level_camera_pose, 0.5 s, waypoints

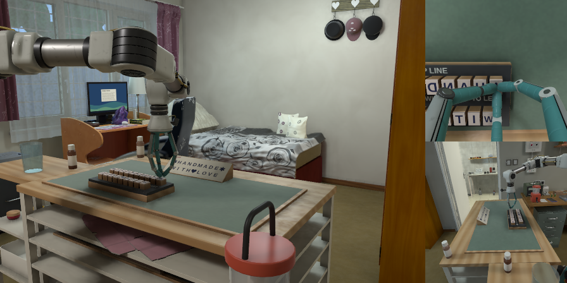R -178 316 1183, 0 100 0, 42 0 -91, 2, tips 0 -5 201, 8 5 200, -7 5 200. Base. Camera 398, 0 17 99, 100 0 0
R455579546500600500542500409002t500500500i500500500m500500500 B500500500

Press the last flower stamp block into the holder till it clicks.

R455571546497600496542497409001m501500500
